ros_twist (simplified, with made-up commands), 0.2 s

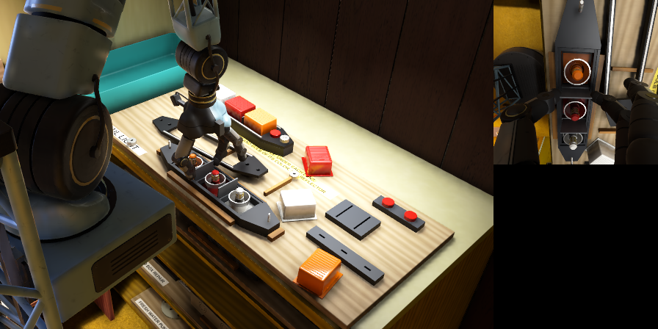R 507 148 71, 4 3 -100, 99 -12 4, 52, tips 0 -39 176, 30 94 177, 0 37 178, -30 94 176. Base. Camera -221 -559 827, 63 50 -60, 64 -76 4

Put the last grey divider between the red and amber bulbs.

twist: {linear: {x: -0.003, y: -0.003, z: -0.002}, angular: {x: 0.00, y: 0.00, z: 0.00}}
gripper: {position: 0.038}
thumb: {thumb_x: 0.000, thumb_y: -0.029, thumb_z: 0.008}
index: {index_x: 0.000, index_y: 0.000, index_z: 0.000}
middle: {middle_x: 0.000, middle_y: 0.042, middle_z: 0.014}
ring: {ring_x: 0.000, ring_y: 0.000, ring_z: 0.000}
cmd_vel: {linear: {x: 0.000, y: 0.000}, angular: {z: 0.00}}
